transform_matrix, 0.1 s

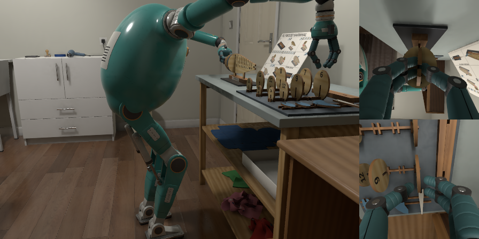R 444 -641 939, 7 -2 -100, 97 -22 7, 16, tips 0 -17 145, 12 16 146, -12 16 147. L 531 160 904, -20 -86 -47, 97 -23 1, 0, tips 0 9 145, 12 -8 146, -12 -8 146. Base. Camera -442 -1494 1017, 35 90 -24, 93 -37 -1
right matrix: 0.224 0.972 0.070 0.444 0.975 -0.223 -0.018 -0.641 -0.002 0.072 -0.997 0.939; gripper: 0.016; thumb: 0.000 -0.017 0.145; index: 0.012 0.016 0.146; middle: -0.012 0.016 0.147
left matrix: 0.113 0.973 -0.202 0.531 0.453 -0.231 -0.861 0.160 -0.884 0.006 -0.467 0.904; gripper: 0.000; thumb: 0.000 0.009 0.145; index: 0.012 -0.008 0.146; middle: -0.012 -0.008 0.146
base: 0.000 0.000 0.000

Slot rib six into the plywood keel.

right matrix: 0.232 0.970 0.077 0.445 0.973 -0.232 -0.014 -0.641 0.004 0.078 -0.997 0.925; gripper: 0.010; thumb: 0.000 -0.013 0.144; index: 0.012 0.014 0.145; middle: -0.012 0.013 0.146
left matrix: 0.114 0.973 -0.202 0.531 0.453 -0.232 -0.861 0.160 -0.884 0.006 -0.467 0.904; thumb: 0.000 -0.010 0.135; index: 0.012 0.008 0.139; middle: -0.012 0.009 0.137
